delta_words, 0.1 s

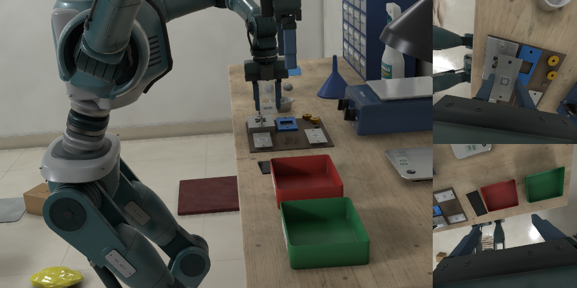R 115 256 1161, 0 100 0, 0 0 -100, 110. L 99 474 1570, 0 100 -1, 100 0 0, 43. Base. Camera 549, -3 34 94, 100 8 0

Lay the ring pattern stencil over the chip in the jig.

R up 1 tipaway 0 L left 14 up 2 away 31 tipaway 0 close 3
